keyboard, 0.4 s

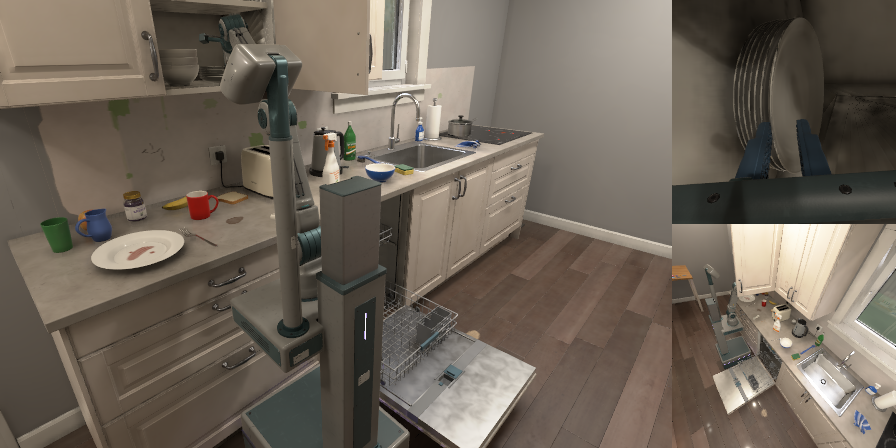R -397 25 1536, -34 45 83, -15 -89 43, 23. Base. Camera 1508, 0 40 91, 100 1 0

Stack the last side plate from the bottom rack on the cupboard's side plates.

> d17 r5 s41 x1
